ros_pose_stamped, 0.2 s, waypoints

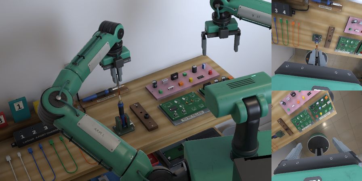R 575 -62 335, 0 0 -100, 0 -100 0, 110. L 572 338 263, 0 0 -100, 36 -93 0, 10. Base. Camera -838 337 1283, 79 -4 -61, -11 -99 -8
right_pose: {position: {x: 0.5745, y: -0.0617, z: 0.3346}, orientation: {x: 1.000, y: 0.000, z: 0.000, w: 0.000}}
right_gripper: {position: 0.1100}
left_pose: {position: {x: 0.5720, y: 0.3379, z: 0.2634}, orientation: {x: 0.983, y: 0.181, z: -0.002, w: 0.001}}
left_gripper: {position: 0.0099}
base: {forward: 0.0000, left: 0.0000, turn_left: 0.000}

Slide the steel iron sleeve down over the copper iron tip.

right_pose: {position: {x: 0.5745, y: -0.0616, z: 0.3346}, orientation: {x: 1.000, y: 0.000, z: 0.000, w: 0.000}}
left_pose: {position: {x: 0.5722, y: 0.3388, z: 0.2525}, orientation: {x: 0.983, y: 0.181, z: -0.002, w: 0.000}}
left_gripper: {position: 0.0073}
base: {forward: -0.0001, left: 0.0000, turn_left: 0.000}
